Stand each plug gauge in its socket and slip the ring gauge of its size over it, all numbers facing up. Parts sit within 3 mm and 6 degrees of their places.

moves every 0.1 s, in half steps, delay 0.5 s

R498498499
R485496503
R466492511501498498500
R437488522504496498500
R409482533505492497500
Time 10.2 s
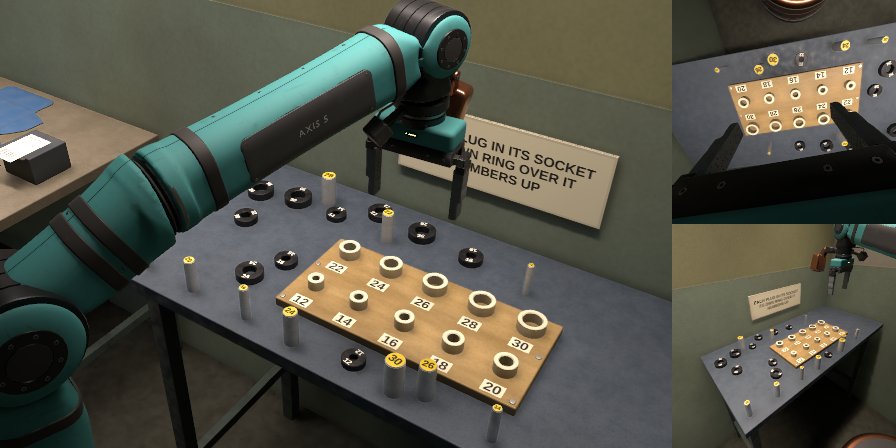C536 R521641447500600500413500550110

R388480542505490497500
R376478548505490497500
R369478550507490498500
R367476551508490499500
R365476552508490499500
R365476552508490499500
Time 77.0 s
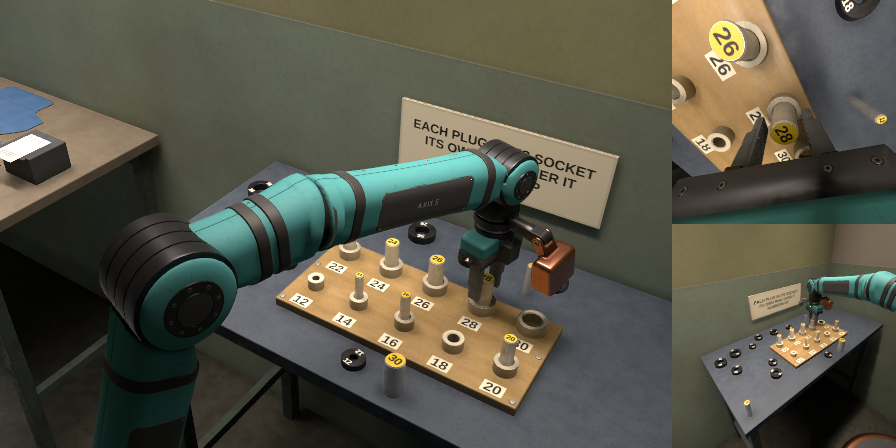C536 R558704475500600500574500568043

R497466500
R499442502
R502430501500496500500
R515428510500490500500
R529438518500482500495
R551458532500474500500
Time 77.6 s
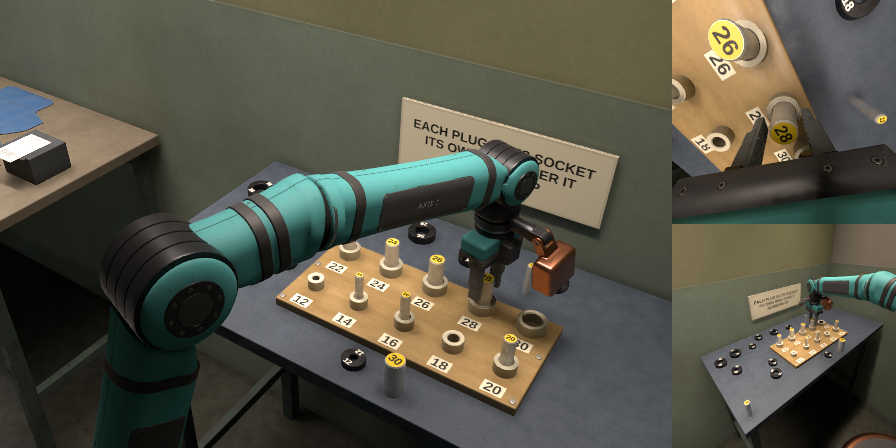C536 R558703475500600500574500568043

R567478545500466500500
R579500552500460500500
R582516554500458500500
R573530547501462498500
R559540538501468498495
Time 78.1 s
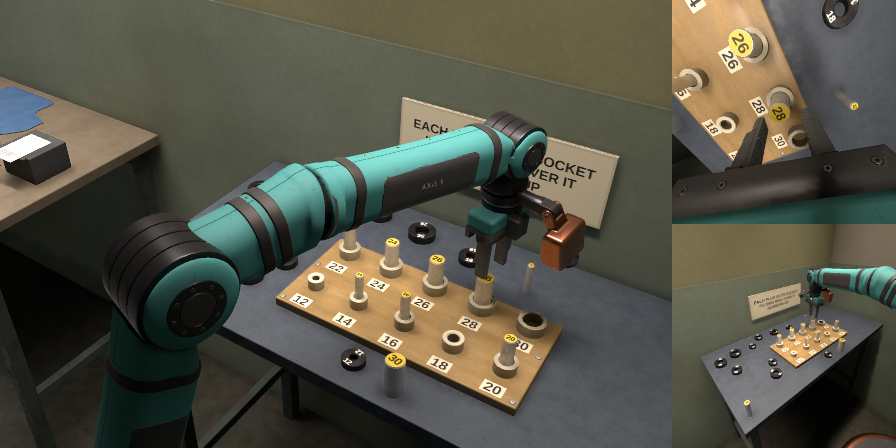C536 R561690476500600500569500572043

R539542525501478498500
R522538514
R508524506
hold
R498500499
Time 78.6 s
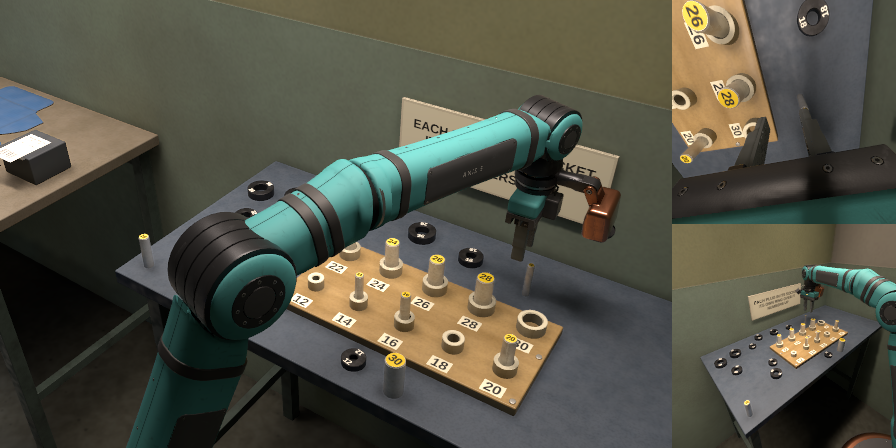C536 R577692487500600500547501588033

R498498499500500500497
hold
hold
hold
hold
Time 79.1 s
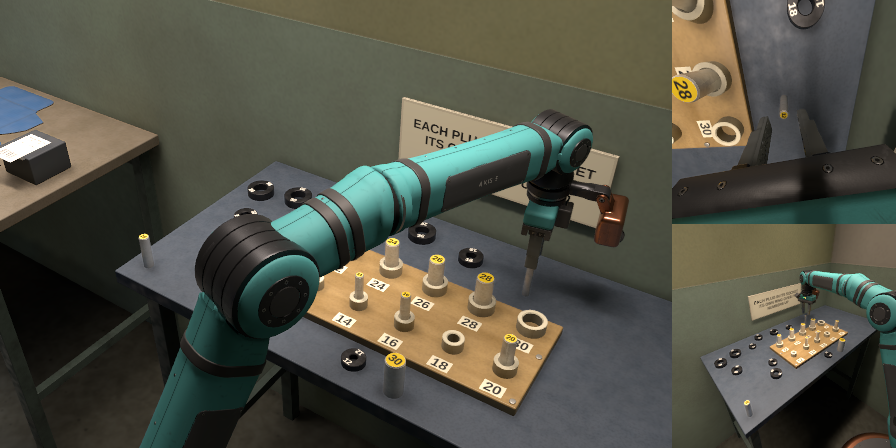C536 R581699489500600500540500591033

R496510499
R496526499
R496544499
R498552499501500498495
R498542499
R498526499501500498495
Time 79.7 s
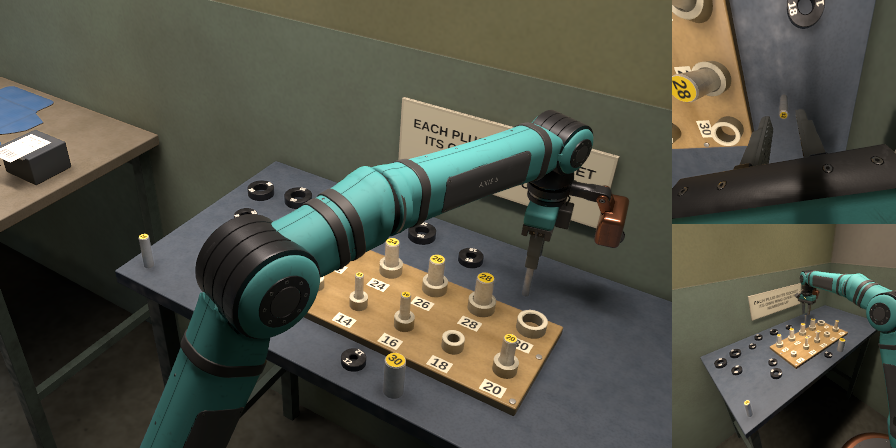C536 R581699489500600500540500591030

hold
R496502499
hold
R496498499500500500495
hold
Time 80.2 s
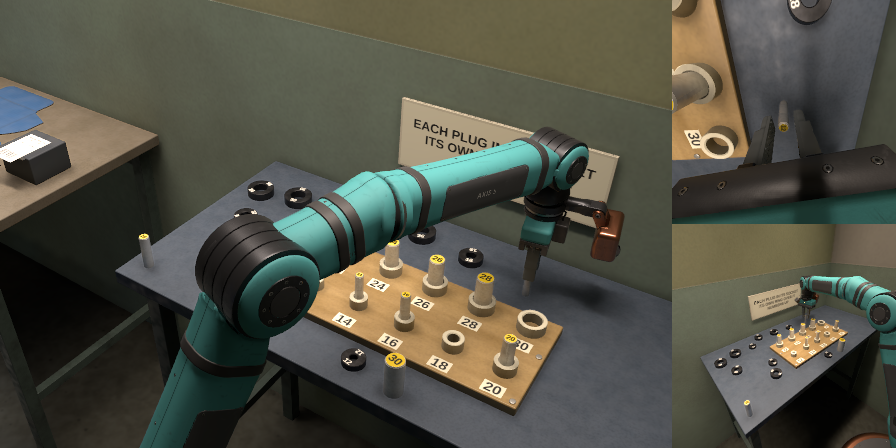C536 R581708489500600500540500591020

R498496499500500500495
hold
R498496499500500500497
hold
R497496500500500500497
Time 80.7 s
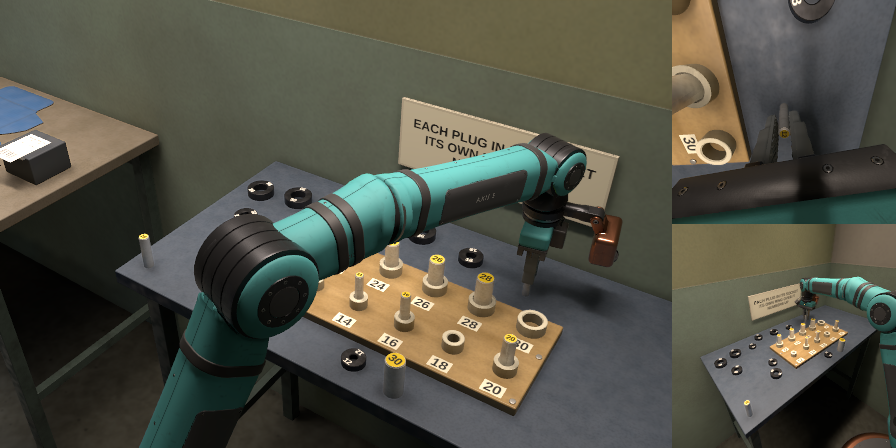C536 R581709489500600500540500591015

R497496500500500500497
R497496500500500500497
R498496499500500500497
R498496499500500500497
R498496499500500500497
R497496500500500500497
R496488499500500500497
R494474498500500500497
R488448499500500500497
R481422498501500498497
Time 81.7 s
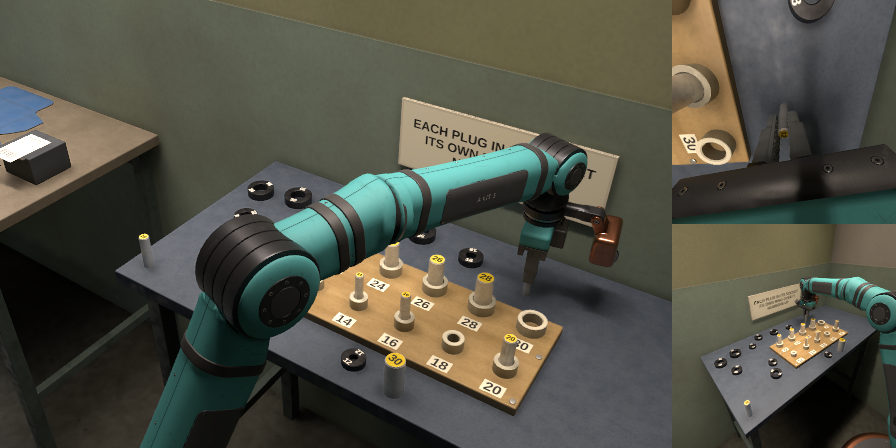C536 R581709489500600500540500591012

R467404500501498498497
R450396499500498500497
R429404500500498500497
R407420499500498500497
R389438499500496500497
R374456498500496500505
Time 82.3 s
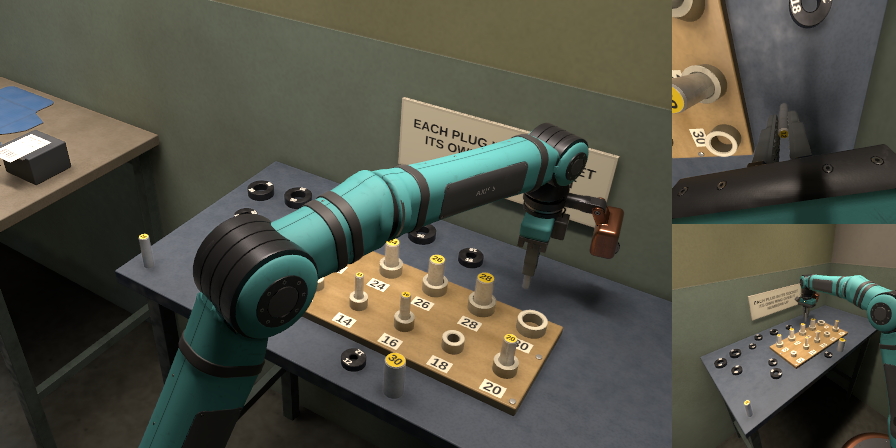C536 R579701489500600500540500592012

R366470499500496500500
R360480497500496500500
R357488498
R360494497499496502500
R360504500
